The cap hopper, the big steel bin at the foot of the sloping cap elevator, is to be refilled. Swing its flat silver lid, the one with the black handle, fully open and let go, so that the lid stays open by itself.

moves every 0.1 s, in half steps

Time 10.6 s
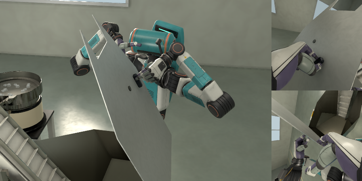C527 R503651632587504452468580448093t515490622i522600620m504605623r487605619l472602598e423693696 L506664600417556509511500599000t515465621i516437622m507468570r492471565l484469556e599691585

R593456494499498506500i500494501e522386504 L594464491501500504500
R581464494499498506500i500496501e527402503 L594468491502500506500
R568472496i500498500e525422507 L595472490502500506500
R549482497500500503500i500503499e518444509 L600476489502500506500
R529490499i500507498e513462508 L602482490499500506500
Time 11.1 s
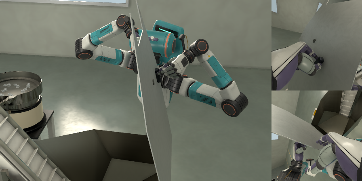C527 R519644630588507452465578448093t515490622i522597621m504605623r487605619l472602598e430669698 L528657598414551509510500599000t515465621i516437622m507468570r492471565l484469556e619697599

R516494501i500507498e506480505 L600486489501500504500
Re502492503 L598492490502500506500
L595496490502502506500
L592500489501500504500e530542550
L584504491501500504500t506464478i509543477r500500498e520538540
